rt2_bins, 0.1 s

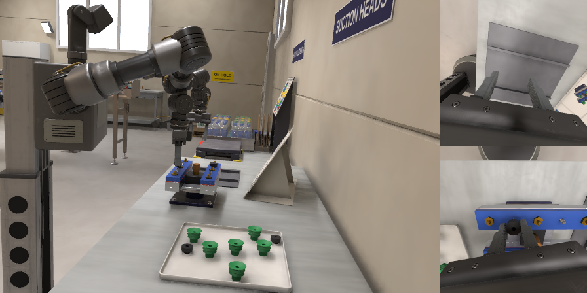R 408 -69 149, 0 1 -100, 2 100 1, 28. L 528 391 166, 0 0 -100, 97 -25 0, 61. Base. Camera 328 -1397 450, 17 97 -18, 98 -16 7

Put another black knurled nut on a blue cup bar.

0 128 128 125 128 128 128 255 128 128 128 128 128 128 114 128 128 128
